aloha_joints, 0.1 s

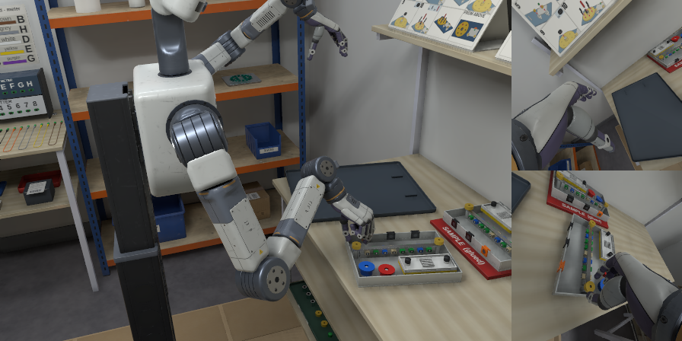R joints 14 16 -37 118 -14 -107 64, 467 -149 68, -1 -1 -100, 83 -56 0, 17, tips 15 24 125, 15 70 125, 7 44 74, -10 40 66, -21 39 59. L joints 96 57 -58 103 75 -98 40, 551 297 464, 0 0 -100, -100 0 0, 96, tips 15 12 123, 21 -106 124, 4 -106 125, -13 -107 122, -28 -104 102. Torso joints 765. Base. Camera -8 -1138 814, 19 88 -44, 97 -23 -6
[1.669, 1.000, -1.019, 1.798, 1.309, -1.707, 0.701, 1.00, 0.015, 0.012, 0.123, 0.021, -0.106, 0.124, 0.004, -0.106, 0.125, -0.013, -0.107, 0.122, -0.028, -0.104, 0.102, 0.249, 0.271, -0.639, 2.056, -0.252, -1.874, 1.125, 0.18, 0.015, 0.024, 0.125, 0.015, 0.070, 0.125, 0.007, 0.044, 0.074, -0.010, 0.040, 0.066, -0.021, 0.039, 0.059, 0.765, 0.000, 0.000, 0.000]

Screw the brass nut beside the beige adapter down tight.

[1.669, 1.000, -1.019, 1.798, 1.309, -1.707, 0.701, 1.00, 0.015, 0.012, 0.123, 0.021, -0.106, 0.124, 0.004, -0.106, 0.125, -0.013, -0.107, 0.122, -0.028, -0.104, 0.102, 0.286, 0.258, -0.626, 2.097, -0.244, -1.947, 1.089, 0.19, 0.015, 0.025, 0.125, 0.015, 0.069, 0.125, 0.007, 0.044, 0.073, -0.010, 0.041, 0.066, -0.021, 0.039, 0.059, 0.765, 0.000, 0.000, 0.000]
